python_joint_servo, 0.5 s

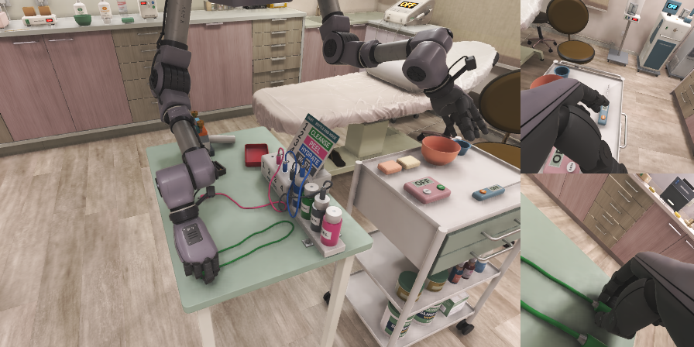R joints 8 23 63 29 -36 -11, 484 -476 15, 0 -2 -100, 100 -7 0, 11, tips 15 33 124, 21 59 125, 5 59 125, -11 40 66, -27 38 59. L joints 34 -11 74 137 79 -60, 695 177 262, 70 -7 -71, 15 -96 25, 96, tips 15 12 123, 26 -105 124, 5 -106 125, -16 -106 122, -40 -102 103. Torso joints 584. Base. Camera 947 -662 623, -67 49 -57, 59 81 0
right.servo_j([0.134, 0.394, 1.094, 0.510, -0.623, -0.187])
right.gripper.move(0.011)
right.move_thumb(0.015, 0.033, 0.124)
right.move_index(0.021, 0.059, 0.125)
right.move_middle(0.005, 0.059, 0.125)
right.move_ring(-0.011, 0.040, 0.066)
right.move_little(-0.027, 0.038, 0.059)
left.servo_j([0.591, -0.184, 1.292, 2.393, 1.373, -1.051])
left.gripper.move(0.096)
left.move_thumb(0.015, 0.012, 0.123)
left.move_index(0.026, -0.105, 0.124)
left.move_middle(0.005, -0.106, 0.125)
left.move_ring(-0.016, -0.106, 0.122)
left.move_little(-0.040, -0.102, 0.103)
torso.move(0.584)
base.move(0.000, 0.000, 0.000)

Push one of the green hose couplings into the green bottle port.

right.servo_j([0.132, 0.394, 1.094, 0.510, -0.621, -0.187])
right.gripper.move(0.000)
right.move_thumb(0.020, 0.069, 0.106)
right.move_index(0.019, 0.040, 0.117)
right.move_middle(0.005, 0.042, 0.116)
right.move_ring(-0.011, 0.040, 0.061)
right.move_little(-0.027, 0.038, 0.055)
left.servo_j([0.590, -0.184, 1.293, 2.393, 1.374, -1.051])
